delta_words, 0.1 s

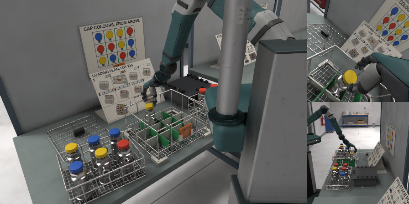R -48 520 1000, -6 100 -3, -61 -1 79, 54, tips 16 15 124, 24 79 125, 6 89 125. Base. Camera 1443, -3 46 89, 100 6 0

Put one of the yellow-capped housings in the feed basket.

R left 1 up 1 tipaway 0 close 1t500500500i500500500m500497501 B500500500
